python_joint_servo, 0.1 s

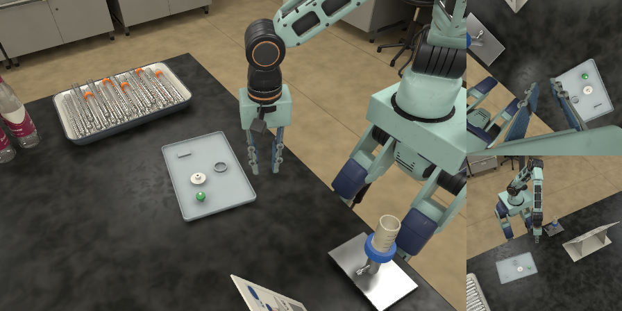R joints -33 29 -51 109 28 56 87, 473 -59 191, -1 1 -100, 88 -48 -1, 30. Torso joints 344. Base. Camera 812 402 763, -35 -63 -69, -85 53 -5
arm.servo_j([-0.567, 0.499, -0.891, 1.902, 0.480, 0.978, 1.524])
arm.gripper.move(0.030)
torso.move(0.344)
base.move(0.000, 0.000, 0.000)

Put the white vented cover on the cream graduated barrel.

arm.servo_j([-0.406, 0.580, -0.823, 1.841, 0.523, 0.951, 1.341])
